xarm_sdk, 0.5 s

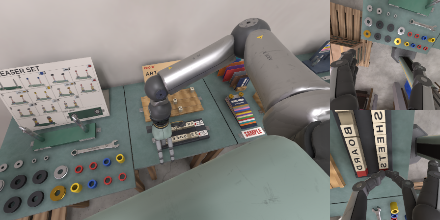R 368 -120 871, -7 1 -100, -98 17 7, 0, tips 0 -7 144, 23 96 134, 0 6 147, -23 97 134. L 347 445 1177, 0 0 -100, 0 -100 0, 126, tips 0 76 145, 23 -74 147, 0 -74 147, -23 -74 147. Base. Head -23 56. Camera 118 -26 1512, 51 -22 -83, -39 -92 0
right.set_servo_cartesian([367.8, -119.8, 871.0, 176.1, -0.2, -99.5])
right.set_gripper_position(0)
right.move_thumb(0.0, -7.4, 144.4)
right.move_index(23.0, 96.2, 134.5)
right.move_middle(0.0, 5.8, 147.0)
right.move_ring(-23.0, 96.7, 134.2)
left.set_servo_cartesian([346.6, 444.6, 1176.6, 179.9, 0.1, -0.1])
left.set_gripper_position(850)
left.move_thumb(0.0, 75.7, 144.9)
left.move_index(23.0, -74.1, 146.5)
left.move_middle(0.0, -74.1, 146.5)
left.move_ring(-23.0, -74.1, 146.5)
base.move(0.0, 0.0, 0.0)
head.move(-23.1, 56.0)

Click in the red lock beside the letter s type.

right.set_servo_cartesian([363.1, -119.7, 856.2, 175.6, -0.2, -99.5])
right.move_thumb(0.0, 2.1, 140.4)
right.move_index(23.0, 83.7, 142.7)
right.move_middle(0.0, -12.0, 138.0)
right.move_ring(-23.0, 85.3, 141.3)
left.set_servo_cartesian([347.1, 444.3, 1176.5, 179.9, 0.1, -0.1])
base.move(-0.1, -0.1, 0.0)
head.move(-22.9, 56.0)
